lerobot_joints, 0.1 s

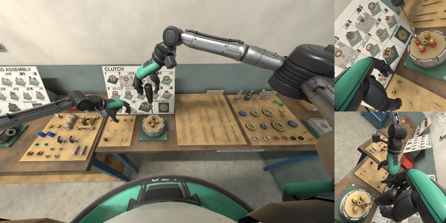R joints 87 26 -85 89 105 -62 -32, 449 57 276, 0 -1 -100, -1 100 -1, 46, tips 15 17 125, 21 78 125, 4 77 125, -12 78 122, -28 79 109. L joints 63 70 -85 111 68 -38 10, 446 216 113, -2 0 -100, -80 60 1, 60, tips 15 -9 124, 23 -84 126, 6 -84 125, -10 -41 66, -21 -39 59. Torso joints 410. Base. Head -3 51. Camera 79 -4 594, 62 -3 -78, -5 -100 0
{"right_j1.pos": 87.3, "right_j2.pos": 26.0, "right_j3.pos": -85.2, "right_j4.pos": 88.9, "right_j5.pos": 105.2, "right_j6.pos": -61.6, "right_j7.pos": -31.9, "right_grip.pos": 48, "right_thumb_x.pos": 14.8, "right_thumb_y.pos": 16.7, "right_thumb_z.pos": 124.6, "right_index_x.pos": 20.7, "right_index_y.pos": 77.6, "right_index_z.pos": 125.0, "right_middle_x.pos": 4.1, "right_middle_y.pos": 77.4, "right_middle_z.pos": 125.3, "right_ring_x.pos": -12.3, "right_ring_y.pos": 78.1, "right_ring_z.pos": 121.8, "right_little_x.pos": -27.6, "right_little_y.pos": 79.3, "right_little_z.pos": 108.8, "left_j1.pos": 62.6, "left_j2.pos": 69.8, "left_j3.pos": -85.1, "left_j4.pos": 111.0, "left_j5.pos": 67.7, "left_j6.pos": -37.6, "left_j7.pos": 9.8, "left_grip.pos": 63, "left_thumb_x.pos": 14.9, "left_thumb_y.pos": -9.2, "left_thumb_z.pos": 124.4, "left_index_x.pos": 23.2, "left_index_y.pos": -84.3, "left_index_z.pos": 125.8, "left_middle_x.pos": 6.4, "left_middle_y.pos": -84.1, "left_middle_z.pos": 125.0, "left_ring_x.pos": -9.6, "left_ring_y.pos": -40.5, "left_ring_z.pos": 65.6, "left_little_x.pos": -21.5, "left_little_y.pos": -38.6, "left_little_z.pos": 59.4, "t1.pos": 410.2, "forward.pos": 0.0, "left.pos": 0.0, "turn_left.pos": 0.0, "pan.pos": -2.9, "tilt.pos": 50.9}

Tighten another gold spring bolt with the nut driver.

{"right_j1.pos": 84.5, "right_j2.pos": 16.2, "right_j3.pos": -80.0, "right_j4.pos": 72.0, "right_j5.pos": 114.8, "right_j6.pos": -80.4, "right_j7.pos": -65.4, "right_grip.pos": 48, "right_thumb_x.pos": 14.9, "right_thumb_y.pos": 16.5, "right_thumb_z.pos": 124.6, "right_index_x.pos": 20.7, "right_index_y.pos": 77.6, "right_index_z.pos": 125.0, "right_middle_x.pos": 4.1, "right_middle_y.pos": 77.5, "right_middle_z.pos": 125.2, "right_ring_x.pos": -12.3, "right_ring_y.pos": 78.2, "right_ring_z.pos": 121.8, "right_little_x.pos": -27.5, "right_little_y.pos": 79.5, "right_little_z.pos": 108.8, "left_j1.pos": 62.7, "left_j2.pos": 69.9, "left_j3.pos": -85.1, "left_j4.pos": 111.1, "left_j5.pos": 67.9, "left_j6.pos": -37.5, "left_j7.pos": 9.6, "left_grip.pos": 63, "left_thumb_x.pos": 15.0, "left_thumb_y.pos": -8.8, "left_thumb_z.pos": 124.3, "left_index_x.pos": 23.2, "left_index_y.pos": -84.4, "left_index_z.pos": 125.7, "left_middle_x.pos": 6.4, "left_middle_y.pos": -83.9, "left_middle_z.pos": 125.1, "left_ring_x.pos": -9.6, "left_ring_y.pos": -40.3, "left_ring_z.pos": 65.8, "left_little_x.pos": -21.4, "left_little_y.pos": -39.1, "left_little_z.pos": 59.2, "t1.pos": 410.1, "forward.pos": 0.1, "left.pos": 0.0, "turn_left.pos": 0.0, "pan.pos": -3.0, "tilt.pos": 50.8}
